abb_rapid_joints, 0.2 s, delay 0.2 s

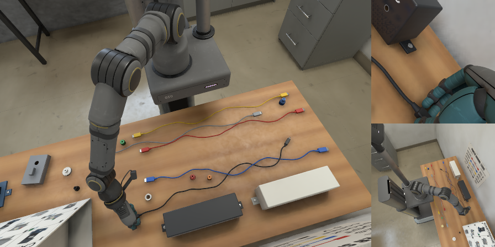R joints 32 70 -11 78 87 35 -121, 506 -261 13, 0 0 -100, 98 18 0, 12, tips 13 24 105, 18 51 105, 4 47 106. Torso joints 583. Base. Camera 625 -51 769, -49 6 -87, 26 96 -8
MoveAbsJ [32.1,70.4,-11.1,77.6,87.2,34.8,-120.5], vmax, fine, tool0;
g_MoveTo 12.0;
Set_thumb [13.1,24.0,105.2];
Set_index [17.6,50.6,105.4];
Set_middle [3.9,46.7,105.8];
Set_torso [583.5];
Set_base [0.0,0.0,0.0];

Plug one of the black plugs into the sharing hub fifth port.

MoveAbsJ [32.3,70.8,-10.9,77.4,87.6,34.7,-121.1], vmax, fine, tool0;
g_MoveTo 0.0;
Set_thumb [13.0,31.2,103.4];
Set_index [17.6,43.2,105.5];
Set_middle [3.9,43.0,104.5];
